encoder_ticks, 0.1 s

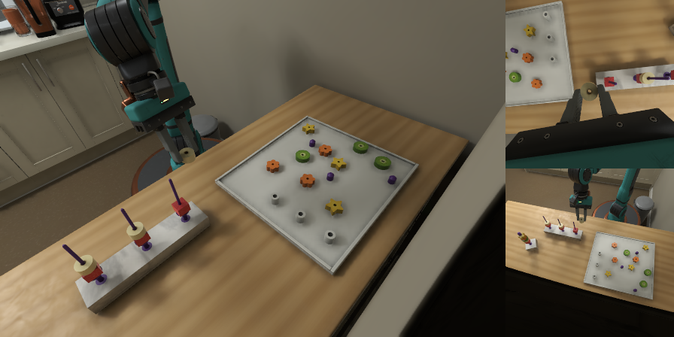R joints 24 -13 107 12 69 142, 560 -173 204, 34 6 -94, 20 -98 0, 30. Camera 974 -306 540, -58 42 -70, 63 77 -6
2319,1902,3265,2184,2839,3666,30

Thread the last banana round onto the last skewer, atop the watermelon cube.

2344,1917,3253,2192,2842,3639,27
